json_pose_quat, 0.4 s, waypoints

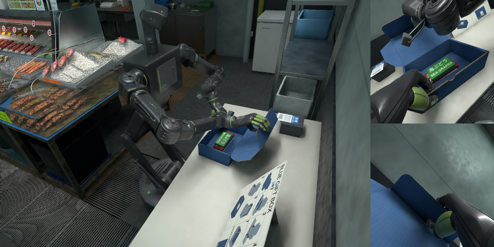R 641 -16 200, 88 0 -47, 47 17 87, 17, tips 16 37 121, 21 71 124, 4 67 124, -12 68 122, -28 70 110. L 352 75 62, -4 -24 -97, -99 15 1, 0, tips 15 -40 124, 21 -54 125, 5 -52 124, -13 -50 122, -27 -52 109. Base. Camera 813 -859 870, -47 65 -60, 84 54 -7
{"right": {"position": [0.641, -0.016, 0.200], "rotation": [0.394, 0.555, 0.655, 0.330], "gripper": 0.017, "thumb": [0.016, 0.037, 0.121], "index": [0.021, 0.071, 0.124], "middle": [0.004, 0.067, 0.124], "ring": [-0.012, 0.068, 0.122], "little": [-0.028, 0.070, 0.110]}, "left": {"position": [0.352, 0.075, 0.062], "rotation": [0.095, 0.646, -0.753, 0.077], "gripper": 0.000, "thumb": [0.015, -0.040, 0.124], "index": [0.021, -0.054, 0.125], "middle": [0.005, -0.052, 0.124], "ring": [-0.013, -0.050, 0.122], "little": [-0.027, -0.052, 0.109]}, "base": [0.000, 0.000, 0.000]}

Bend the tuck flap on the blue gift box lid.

{"right": {"position": [0.620, -0.017, 0.215], "rotation": [0.375, 0.563, 0.666, 0.314], "gripper": 0.030, "thumb": [0.015, 0.024, 0.124], "index": [0.021, 0.067, 0.125], "middle": [0.004, 0.070, 0.125], "ring": [-0.012, 0.070, 0.122], "little": [-0.028, 0.072, 0.110]}, "left": {"rotation": [0.096, 0.647, -0.752, 0.078], "thumb": [0.015, -0.038, 0.124], "index": [0.021, -0.055, 0.125], "middle": [0.005, -0.053, 0.124], "ring": [-0.012, -0.051, 0.122], "little": [-0.027, -0.053, 0.109]}}
